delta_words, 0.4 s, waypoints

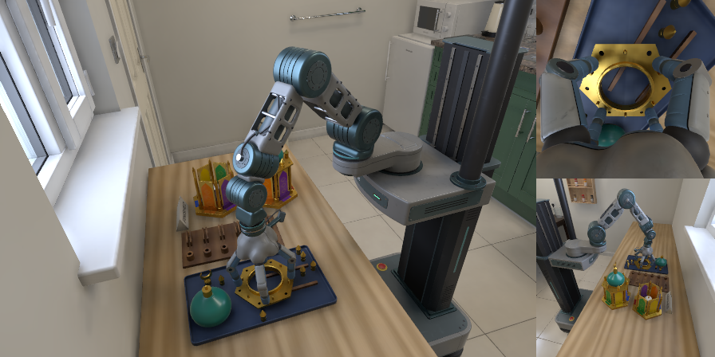R -57 696 623, 8 100 -4, 5 -4 -100, 117, tips 0 -69 158, 68 0 158, 0 68 158, -68 0 158. Base. Camera 730, -4 54 84, 100 7 0

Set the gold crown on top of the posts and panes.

R right 0 tipaway 0 close 8t500504500i496500500m500496500r504500500 B500500500
